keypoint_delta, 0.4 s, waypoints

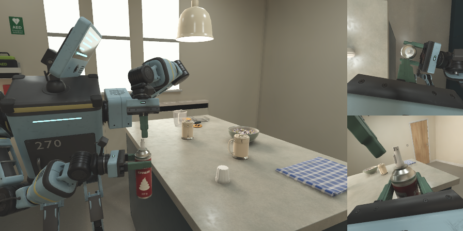R -91 289 658, 98 -1 18, 18 1 -98, 54. L -101 209 692, 7 94 -35, -98 1 -19, 0. Camera 436, 0 20 98, 100 1 0

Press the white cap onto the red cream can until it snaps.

R500499500502501490498501510 L562500526492499492533499514
